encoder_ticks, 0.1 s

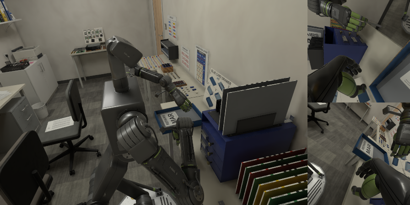R joints 31 22 -58 129 51 -83 -9, 261 37 113, 0 1 -100, 4 100 1, 32, tips 15 23 124, 21 70 126, 4 71 125, -13 71 122, -27 73 109. L joints 56 86 -71 133 75 -37 -52, 390 252 177, 57 12 -81, -4 99 11, 35, tips 15 -22 125, 21 -71 125, 4 -72 125, -12 -72 122, -27 -74 109. Torso joints 447. Base. Camera 59 -716 834, 11 86 -50, 98 -18 -10
2400,2300,1388,3516,2625,1105,1950,32,15,23,124,21,70,126,4,71,125,-13,71,122,-27,73,109,2687,3022,1238,3567,2905,1631,1460,35,15,-22,125,21,-71,125,4,-72,125,-12,-72,122,-27,-74,109,447,0,0,2048

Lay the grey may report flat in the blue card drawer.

2400,2300,1388,3516,2625,1105,1950,32,15,23,124,21,70,126,4,71,125,-13,71,122,-27,73,109,2710,3028,1265,3569,2975,1617,1440,35,15,-22,124,21,-72,125,4,-72,125,-12,-72,122,-27,-74,109,447,0,0,2048
